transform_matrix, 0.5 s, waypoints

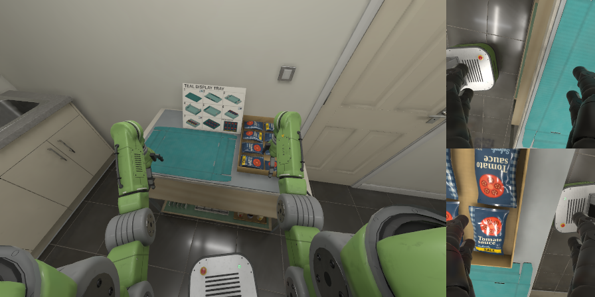R 513 -281 137, -1 0 -100, -100 8 1, 126, tips 18 -74 147, 18 74 147, -18 74 147, -18 -74 147. L 511 283 137, -1 0 -100, 100 -8 -1, 126, tips 18 74 147, 18 -74 147, -18 -74 147, -18 74 147. Base. Camera 112 -7 744, 64 -6 -76, -9 -100 0
right matrix: -0.083 -0.996 -0.011 0.513 -0.997 0.083 0.005 -0.281 -0.004 0.011 -1.000 0.137; gripper: 0.126; thumb: 0.018 -0.074 0.147; index: 0.018 0.074 0.147; middle: -0.018 0.074 0.147; ring: -0.018 -0.074 0.147
left matrix: 0.084 0.996 -0.010 0.511 0.996 -0.084 -0.004 0.283 -0.005 -0.010 -1.000 0.137; gripper: 0.126; thumb: 0.018 0.074 0.147; index: 0.018 -0.074 0.147; middle: -0.018 -0.074 0.147; ring: -0.018 0.074 0.147
base: 0.000 0.000 0.000

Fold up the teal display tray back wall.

right matrix: -0.001 -1.000 0.000 0.519 -1.000 0.001 -0.004 -0.284 0.004 0.000 -1.000 0.137
left matrix: -0.003 1.000 -0.002 0.518 1.000 0.003 0.003 0.292 0.003 -0.002 -1.000 0.138
